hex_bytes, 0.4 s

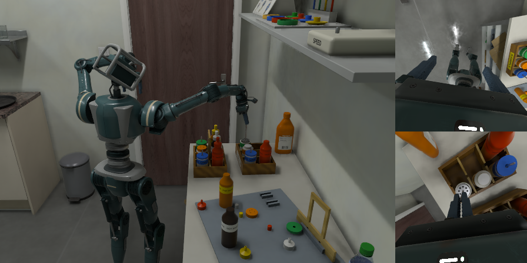R 300 739 1792, 26 96 -7, -27 1 -96, 6. L -421 567 1911, 0 100 0, 92 0 -38, 110. Base. Camera 982, 0 41 91, 100 1 0

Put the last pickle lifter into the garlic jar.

7547FBA2F800800800FFF800800800800800800000800800800
